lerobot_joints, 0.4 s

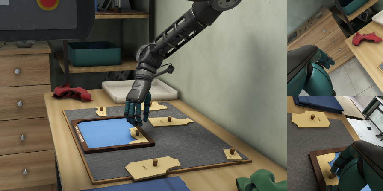R joints 44 88 -90 118 -80 61 66, 214 -369 70, 3 -8 -100, -68 73 -8, 28, tips 15 25 124, 21 68 125, 4 68 125, -12 70 122. L joints 26 -9 -37 119 -15 -115 29, 459 -4 332, 0 0 -100, -100 0 0, 96, tips 15 12 123, 21 -106 124, 4 -106 125, -13 -107 122. Torso joints 441. Base. Camera -971 -9 478, 93 -29 -25, -29 -96 1
{"right_j1.pos": 43.7, "right_j2.pos": 87.5, "right_j3.pos": -89.9, "right_j4.pos": 117.9, "right_j5.pos": -80.1, "right_j6.pos": 61.2, "right_j7.pos": 66.3, "right_grip.pos": 29, "right_thumb_x.pos": 15.3, "right_thumb_y.pos": 25.1, "right_thumb_z.pos": 124.1, "right_index_x.pos": 21.4, "right_index_y.pos": 67.8, "right_index_z.pos": 125.0, "right_middle_x.pos": 4.4, "right_middle_y.pos": 68.1, "right_middle_z.pos": 124.5, "right_ring_x.pos": -12.5, "right_ring_y.pos": 69.6, "right_ring_z.pos": 121.8, "left_j1.pos": 25.7, "left_j2.pos": -8.9, "left_j3.pos": -37.1, "left_j4.pos": 119.4, "left_j5.pos": -15.2, "left_j6.pos": -114.8, "left_j7.pos": 29.3, "left_grip.pos": 100, "left_thumb_x.pos": 15.0, "left_thumb_y.pos": 12.0, "left_thumb_z.pos": 123.1, "left_index_x.pos": 21.1, "left_index_y.pos": -105.7, "left_index_z.pos": 124.2, "left_middle_x.pos": 4.0, "left_middle_y.pos": -106.2, "left_middle_z.pos": 125.3, "left_ring_x.pos": -12.6, "left_ring_y.pos": -106.9, "left_ring_z.pos": 121.5, "t1.pos": 441.5, "forward.pos": 0.0, "left.pos": 0.0, "turn_left.pos": 0.0}

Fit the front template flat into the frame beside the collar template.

{"right_j1.pos": 46.1, "right_j2.pos": 83.9, "right_j3.pos": -86.3, "right_j4.pos": 104.1, "right_j5.pos": -74.8, "right_j6.pos": 73.0, "right_j7.pos": 51.2, "right_grip.pos": 29, "right_thumb_x.pos": 15.5, "right_thumb_y.pos": 25.0, "right_thumb_z.pos": 123.5, "right_index_x.pos": 21.4, "right_index_y.pos": 68.1, "right_index_z.pos": 125.0, "right_middle_x.pos": 4.4, "right_middle_y.pos": 68.6, "right_middle_z.pos": 124.9, "right_ring_x.pos": -12.5, "right_ring_y.pos": 69.0, "right_ring_z.pos": 121.8, "left_j1.pos": 25.8, "left_j2.pos": -8.9, "left_j3.pos": -37.1, "left_j4.pos": 119.4, "left_j5.pos": -15.2, "left_j6.pos": -114.9, "left_j7.pos": 29.3, "left_grip.pos": 100, "left_thumb_x.pos": 15.0, "left_thumb_y.pos": 12.0, "left_thumb_z.pos": 123.1, "left_index_x.pos": 21.1, "left_index_y.pos": -105.7, "left_index_z.pos": 124.2, "left_middle_x.pos": 4.0, "left_middle_y.pos": -106.2, "left_middle_z.pos": 125.3, "left_ring_x.pos": -12.6, "left_ring_y.pos": -106.9, "left_ring_z.pos": 121.5, "t1.pos": 441.4, "forward.pos": -0.1, "left.pos": 0.0, "turn_left.pos": 0.0}
